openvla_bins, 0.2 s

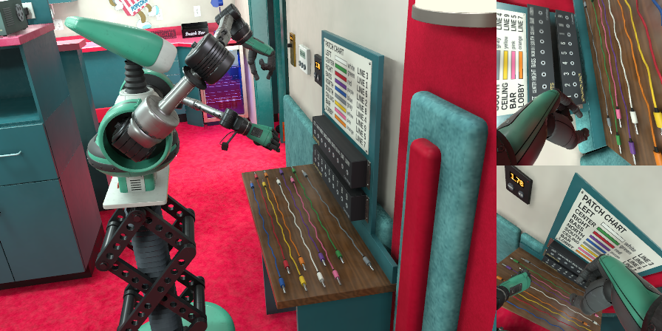R 48 -296 1456, 4 89 45, 99 -10 10, 12, tips 15 28 124, 15 66 126, 6 43 74, -10 40 66, -22 39 59. L 101 -64 1740, 54 38 75, -74 -22 64, 12, tips 15 -28 125, 15 -65 126, 6 -43 74, -10 -40 66, -22 -39 59. Base. Camera 1638, -8 -91 -41

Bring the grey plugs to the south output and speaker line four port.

121 133 142 149 117 145 31 128 128 128 128 128 128 128 128 128 128 128 128 128 128 128 128 128 128 128 128 128 30 128 128 128 128 128 128 128 128 128 128 128 128 128 128 128 128 128 128
